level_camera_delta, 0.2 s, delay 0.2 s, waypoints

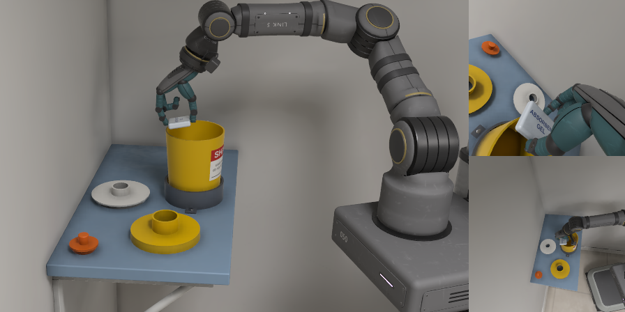R -97 463 1277, 17 98 3, -98 17 7, 28, tips 12 10 105, 12 65 106, 5 37 60. Base. Camera 652, 2 39 92, 100 -4 0

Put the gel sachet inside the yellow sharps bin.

R529509530497506495496t500502500i500497500m500500499 B500500500
